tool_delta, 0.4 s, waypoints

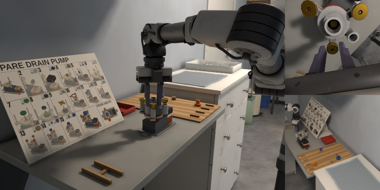R 38 241 815, 0 100 0, 98 0 22, 28. Base. Camera 363, 0 26 97, 100 -1 0

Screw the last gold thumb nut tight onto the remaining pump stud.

R500500500500500501486
